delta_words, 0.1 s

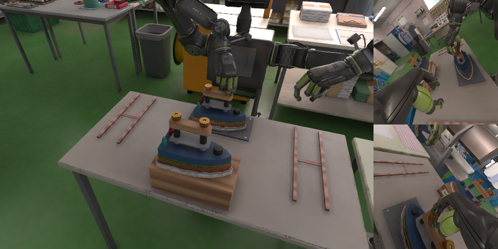R 159 490 799, 0 100 -1, 18 -1 -98, 13, tips 6 33 122, 24 63 125, 6 59 123, -10 43 56, -22 41 51. L 377 415 636, -18 98 10, 98 18 -1, 32, tips 16 -23 124, 24 -70 126, 6 -70 125, -10 -40 66, -21 -39 60. Base. Camera 667, 0 64 77, 100 0 0

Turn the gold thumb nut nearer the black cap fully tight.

R left 1 up 1 tipaway 0 close 13t518533485i497480492m500489495r500500500l500500500 L left 2 open 1t501501501m500499501r500500500l500500500 B500500500
